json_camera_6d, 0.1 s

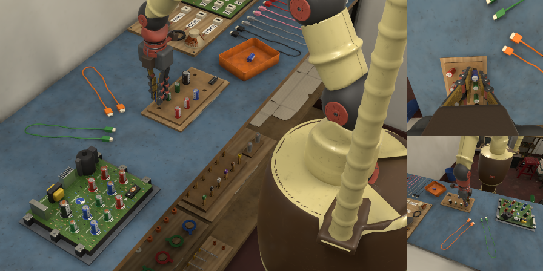R -136 -122 1771, -1 72 69, -84 -38 38, 16. Camera 1961, 1 -73 -69
{"arm": {"position": [-0.136, -0.122, 1.771], "rotation": [-0.540, 0.578, -0.612, -0.842, -0.379, 0.384], "gripper": 0.016}}

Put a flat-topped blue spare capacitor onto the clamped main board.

{"arm": {"position": [-0.143, -0.146, 1.730], "rotation": [-0.562, 0.567, -0.602, -0.827, -0.394, 0.401], "gripper": 0.000}}
